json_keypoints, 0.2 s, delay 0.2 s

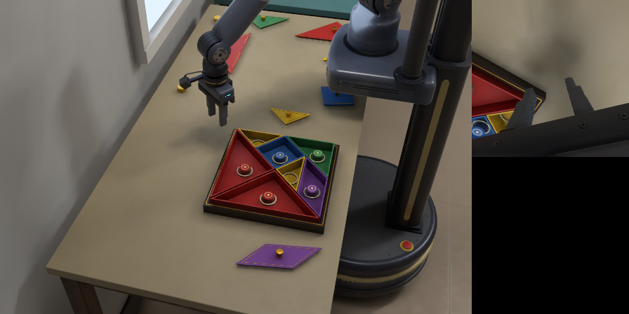R 443 347 78, 0 1 -100, 77 -64 -1, 46. Base. Camera 55 1515 1075, 20 -70 -68, -97 -26 -2
{"arm": {"points": [442.7, 346.4, 198.2, 417.1, 368.1, 78.4, 467.9, 326.1, 78.1]}, "base": [0.0, 0.0, 0.000]}

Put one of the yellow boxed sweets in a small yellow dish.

{"arm": {"points": [507.2, 274.4, 197.7, 478.1, 289.0, 77.5, 537.5, 260.2, 77.8]}}
